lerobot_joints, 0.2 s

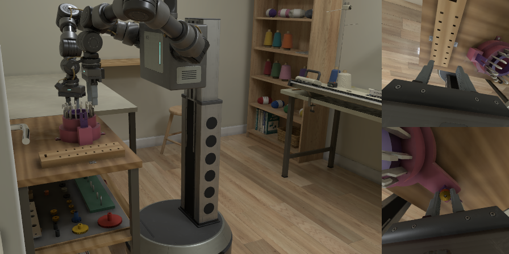R joints 109 16 -126 112 -56 6 -51, 471 -145 77, 0 -1 -100, 80 -60 0, 24. L joints 122 33 -117 118 -71 20 -10, 473 240 212, 0 0 -100, -2 -100 0, 55. Torso joints 684. Base. Camera 807 1631 531, -45 -85 -29, -88 47 2
{"right_j1.pos": 108.5, "right_j2.pos": 15.5, "right_j3.pos": -125.6, "right_j4.pos": 112.2, "right_j5.pos": -56.0, "right_j6.pos": 5.8, "right_j7.pos": -50.7, "right_grip.pos": 22, "left_j1.pos": 122.3, "left_j2.pos": 33.3, "left_j3.pos": -116.6, "left_j4.pos": 117.5, "left_j5.pos": -70.6, "left_j6.pos": 19.8, "left_j7.pos": -9.9, "left_grip.pos": 50, "t1.pos": 684.2, "forward.pos": 0.0, "left.pos": 0.0, "turn_left.pos": 0.0}

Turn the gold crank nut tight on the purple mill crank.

{"right_j1.pos": 107.3, "right_j2.pos": 16.5, "right_j3.pos": -123.6, "right_j4.pos": 112.2, "right_j5.pos": -57.9, "right_j6.pos": 4.8, "right_j7.pos": -24.1, "right_grip.pos": 15, "left_j1.pos": 122.2, "left_j2.pos": 33.4, "left_j3.pos": -116.6, "left_j4.pos": 117.6, "left_j5.pos": -70.6, "left_j6.pos": 19.7, "left_j7.pos": -9.9, "left_grip.pos": 50, "t1.pos": 684.9, "forward.pos": 0.2, "left.pos": 0.0, "turn_left.pos": 0.0}
